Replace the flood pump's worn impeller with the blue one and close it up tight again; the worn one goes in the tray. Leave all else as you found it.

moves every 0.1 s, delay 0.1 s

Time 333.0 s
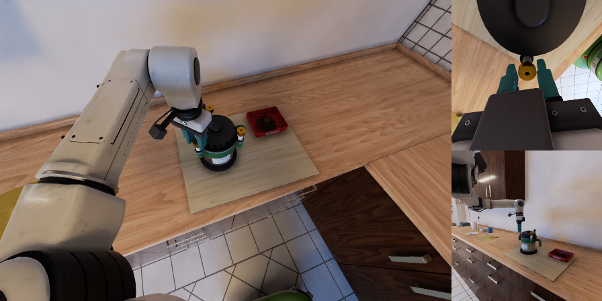C559 R481605314500600500592500461032e467547232 E486559

R501500500500444500500
R501499500500444500500e502508500
R500500500500443500500
R500500500500443500500e502507501
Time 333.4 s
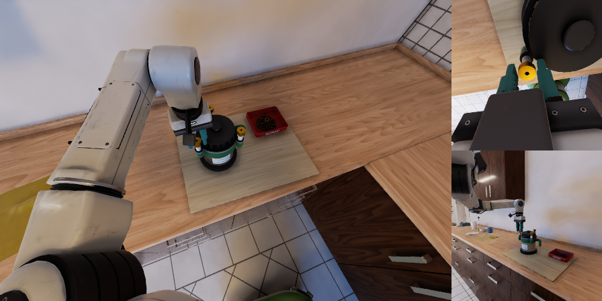C559 R481605314500600500595500532032e468551232 E486559

R500500500500444500500
R500499500500444500500
R500500500500443500500e504511501
R501500499500443500500
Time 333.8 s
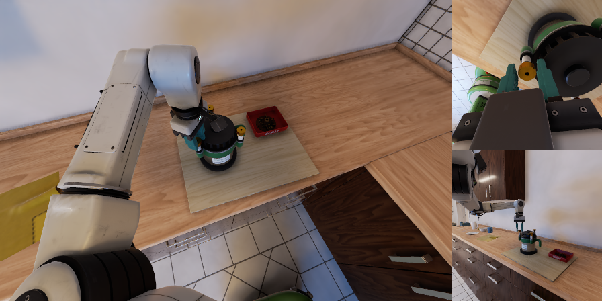C559 R480605314500600500531500595032e469555232 E486559

R500500499500443500500e504511500
R501500500500444500500e503508501
R500499500500448500500e499498500
R500499500500466500500
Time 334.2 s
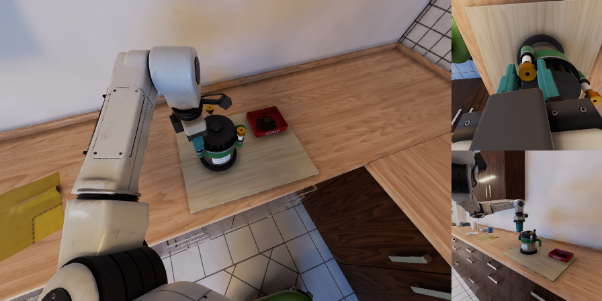C559 R481605314500600500450500587032e470559233 E486559

hold
hold
hold
R500500500500500500468
hold
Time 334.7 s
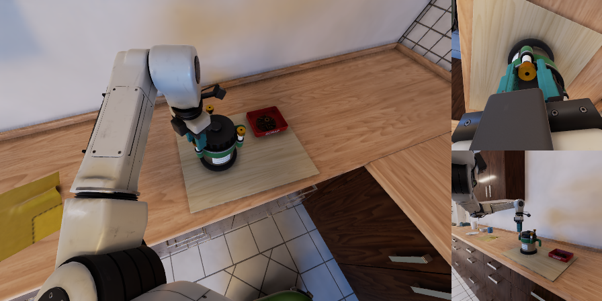C559 R480605314500600500427500568032e470559233 E486559

hold
hold
hold
hold
hold
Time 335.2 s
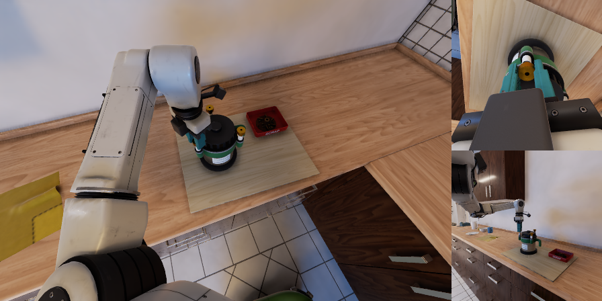C559 R481605314500600500427500568025e470559233 E486559

hold
R500499500500512500500
R500499500500534500500e496490497
R500499500500549500500
R500499500500554500500
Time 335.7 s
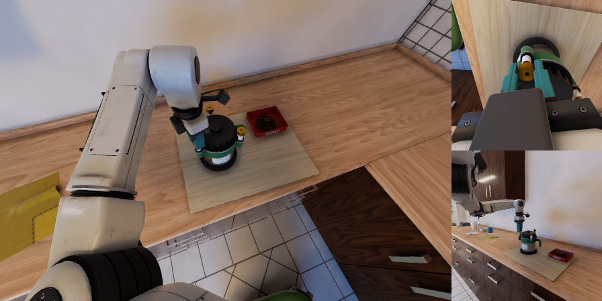C559 R481605314500600500452500588025e470557232 E486559

R500499500500555500500e496489499
R500499500500556500500
R500499500500556500500e497489499
R500499500500555500500
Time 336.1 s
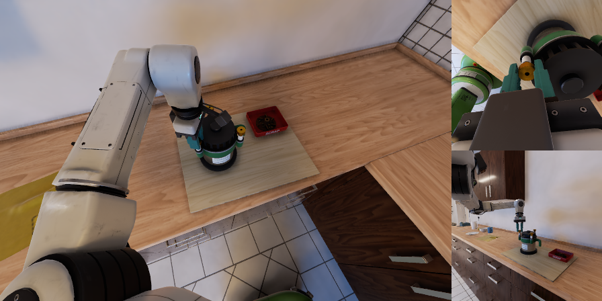C559 R481605314500600500520500598025e468552232 E486559

R500499499500555500500e497490499
R500499499500555500500
R500499499500556500500e498491500
R500499500500556500500
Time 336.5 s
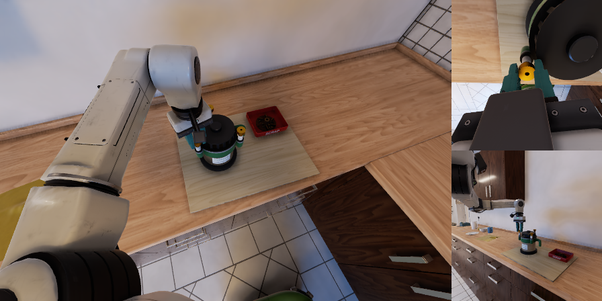C559 R481605314500600500590500544025e467549232 E486559

R500499499500555500500e498491500
R500499499500555500500
R500499499500555500500
R500499499500555500500e499492502
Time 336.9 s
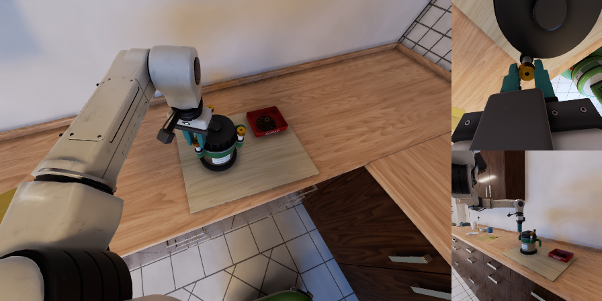C559 R481605314500600500594500465025e466545232 E486559

R500499499500556500500
R500499499500556500500
R500499499500555500500e499493501
R500499499500555500500
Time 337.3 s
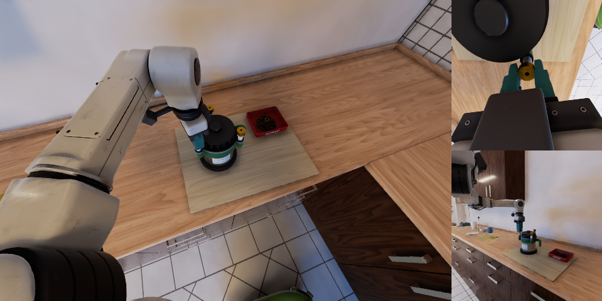C559 R481606314500600500548500412025e466543232 E486559

R500499499500544500500
R500499500500522500500
R500500499500506500500
hold
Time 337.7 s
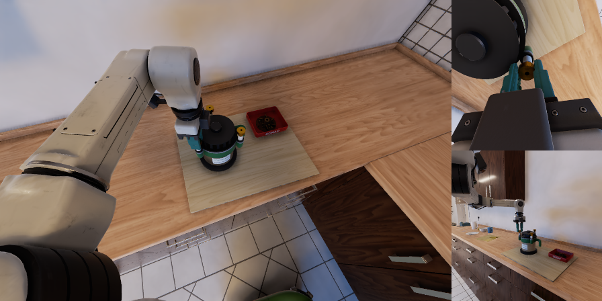C559 R480606314500600500491500400024e466542232 E486559

hold
R501500499500525500500e499494500
R501500500500546500500
R500499499500535500500
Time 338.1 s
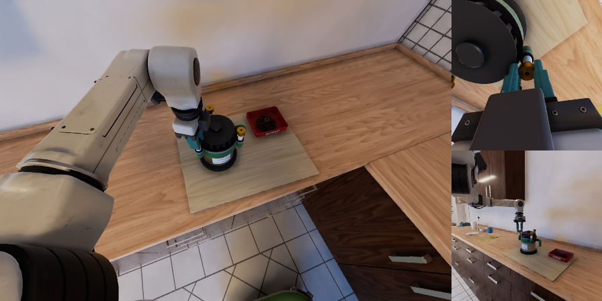C559 R481605314500600500468500405023e466541232 E486559

R500499499500514500500
hold
hold
R500499500500516500500
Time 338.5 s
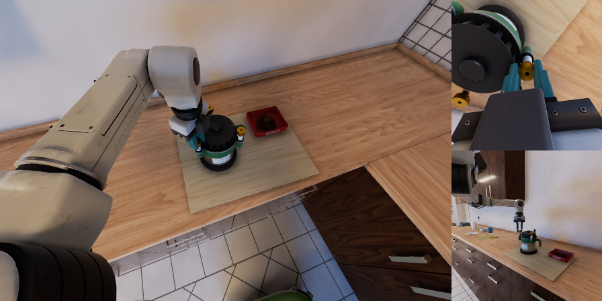C559 R481605314500600500449500414023e466540232 E486559

R500499500500531501500
R500499500500537501500
R500499499500535500500
R500500499500524500500
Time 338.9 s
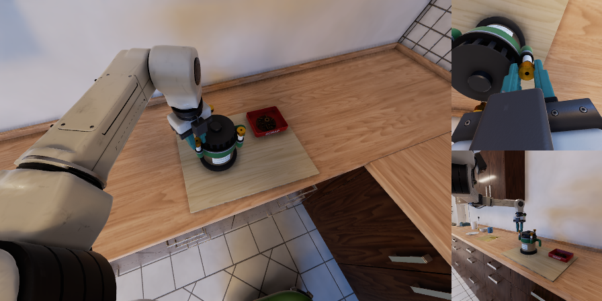C559 R481605314500600500420500439024e466540233 E486559

hold
hold
hold
R500500500500501500535
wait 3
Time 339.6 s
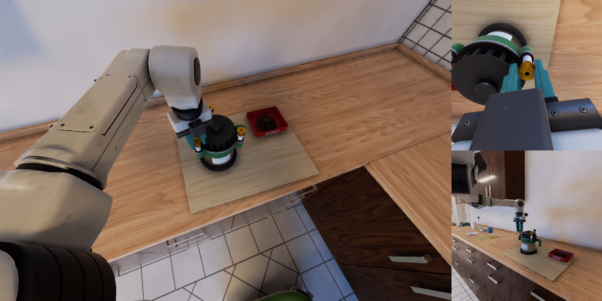C559 R481605314500600500413500451025e465540233 E486559

hold
hold
hold
hold
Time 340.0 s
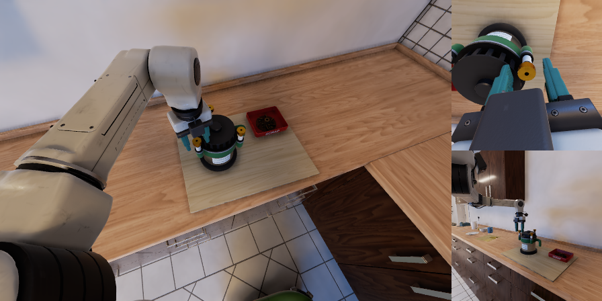C559 R480605314500600500413500452053e465540233 E486559

hold
hold
R501493499e500502499
R501483499e500500500
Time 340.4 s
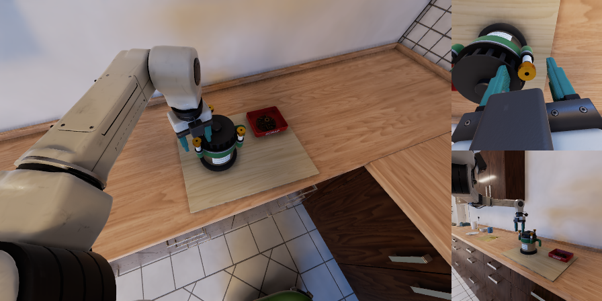C559 R481605314500600500412500452060e465540233 E486559

R502475495e499499496
R504473486e497498487
R509479472e496503476
R513489458e495504463
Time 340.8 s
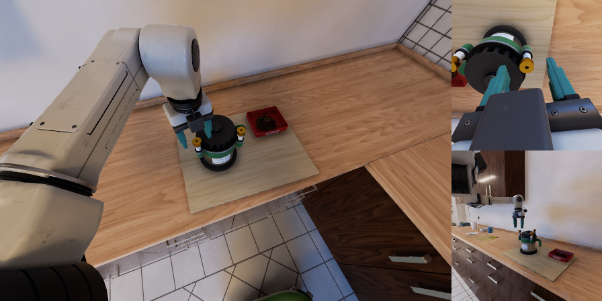C559 R482595309500600500412500452060e465540230 E486559

R516497450
R517499447
R516500453
R513500463
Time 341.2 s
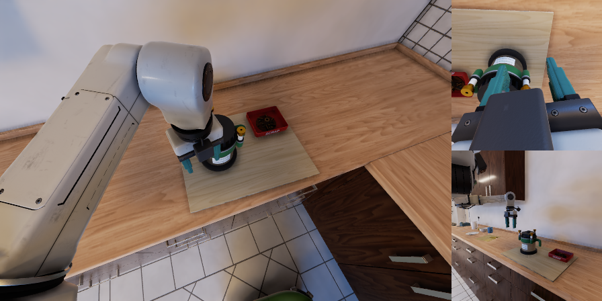C559 R488593289499600501412500452060e463542212 E486559

R508501477
hold
R501500498
hold
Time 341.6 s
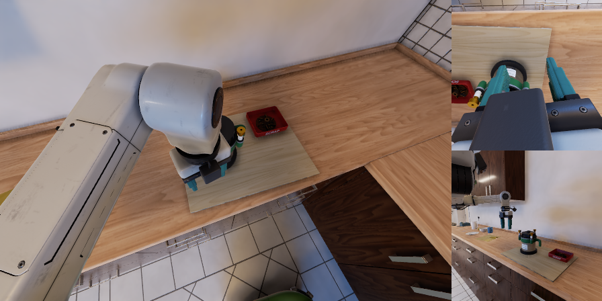C559 R491594281500600501412500452060e464543203 E486559

hold
hold
hold
hold
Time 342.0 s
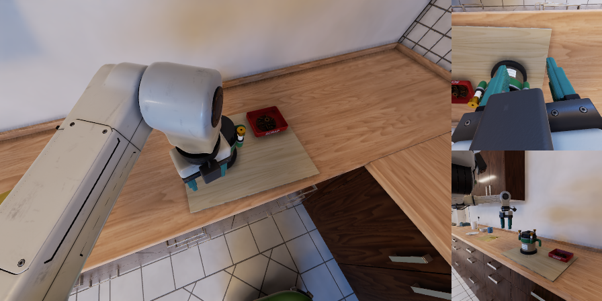C559 R491594281500600500412500452060e464543203 E486559

hold
hold
hold
hold
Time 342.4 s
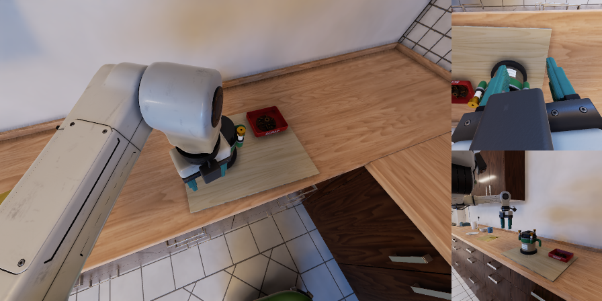C559 R491594281500600500412500452060e464543203 E486559

done
